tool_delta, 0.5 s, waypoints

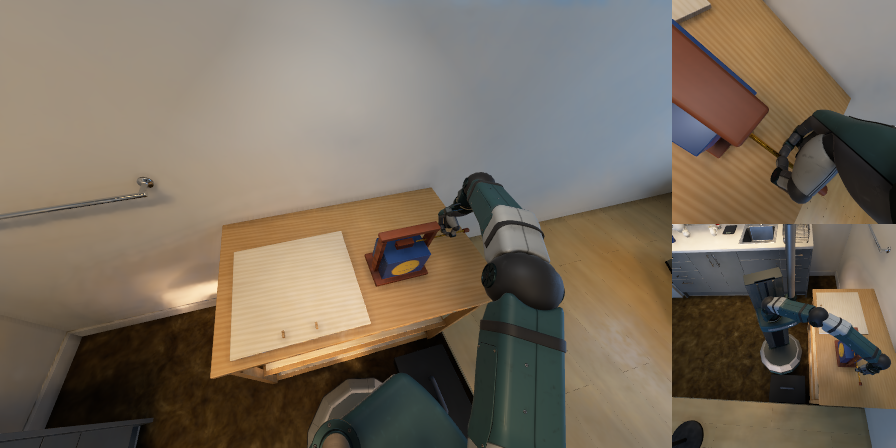R 403 667 464, 14 86 -49, -12 51 85, 0, tips 18 37 106, 19 51 108, 7 45 63. Base. Head 58 52. Camera 815, 0 79 61, 100 0 0

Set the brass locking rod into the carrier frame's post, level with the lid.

R537498499500500500501t502511495i503486489m500500500 B500500500 E499500
